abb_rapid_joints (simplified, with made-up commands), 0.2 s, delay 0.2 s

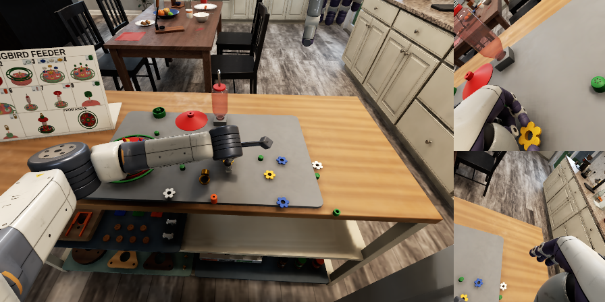R joints 138 29 -97 96 96 -102 86, 501 -120 443, 0 0 -100, 91 -42 0, 96, tips 15 -12 123, 21 106 124, 4 106 125, -13 107 122, -28 104 102. L joints 69 21 -85 97 32 -86 85, 583 21 18, 2 1 -100, -99 -14 -2, 15, tips 17 -22 107, 18 -62 108, 6 -44 68, -10 -40 60, -21 -39 55. Torso joints 651. Base. Head 2 46. Camera 131 3 543, 69 3 -72, 4 -100 0
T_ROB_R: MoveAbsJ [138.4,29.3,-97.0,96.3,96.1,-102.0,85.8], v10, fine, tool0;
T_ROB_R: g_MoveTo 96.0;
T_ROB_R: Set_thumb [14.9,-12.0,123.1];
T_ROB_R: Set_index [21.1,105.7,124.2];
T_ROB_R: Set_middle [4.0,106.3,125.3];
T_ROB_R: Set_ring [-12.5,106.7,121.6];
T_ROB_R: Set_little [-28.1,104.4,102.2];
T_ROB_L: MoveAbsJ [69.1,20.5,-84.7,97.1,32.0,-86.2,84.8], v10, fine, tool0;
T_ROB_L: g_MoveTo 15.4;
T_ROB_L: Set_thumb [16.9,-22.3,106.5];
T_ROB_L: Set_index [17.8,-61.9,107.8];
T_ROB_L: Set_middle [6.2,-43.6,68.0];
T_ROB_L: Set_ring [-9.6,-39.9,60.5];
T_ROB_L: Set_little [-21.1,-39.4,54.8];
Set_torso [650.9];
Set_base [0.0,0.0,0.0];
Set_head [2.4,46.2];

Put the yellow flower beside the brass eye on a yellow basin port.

T_ROB_R: MoveAbsJ [138.4,29.4,-97.1,96.4,96.1,-102.0,85.8], v10, fine, tool0;
T_ROB_L: MoveAbsJ [72.9,34.9,-79.9,104.5,39.5,-82.7,74.7], v400, fine, tool0;
T_ROB_L: g_MoveTo 13.8;
T_ROB_L: Set_thumb [15.9,-22.3,105.5];
T_ROB_L: Set_index [18.8,-57.8,106.8];
T_ROB_L: Set_middle [6.2,-44.6,66.7];
T_ROB_L: Set_ring [-9.7,-41.0,58.9];
T_ROB_L: Set_little [-20.9,-39.9,53.8];
Set_base [-0.1,0.0,0.0];
